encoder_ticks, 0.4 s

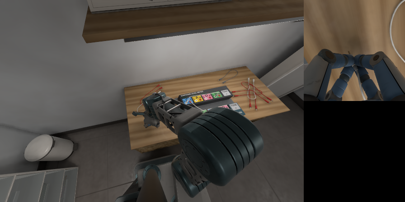R joints -80 -28 8 132 0 40 78, -1 434 52, 0 0 -100, 86 51 0, 5, tips 0 -12 155, 11 0 158, 0 12 157, -12 0 158. Torso joints 523. Base. Head 78 60. Camera -46 228 698, 10 49 -87, 98 -21 0
1135,1732,2140,3547,2046,2506,2930,5,0,-12,155,11,0,158,0,12,157,-12,0,158,523,0,0,2048,2936,2731

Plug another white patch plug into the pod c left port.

1136,1731,2090,3529,2046,2576,2931,0,0,15,136,-33,0,118,0,-30,120,32,0,118,523,0,0,2048,2936,2731
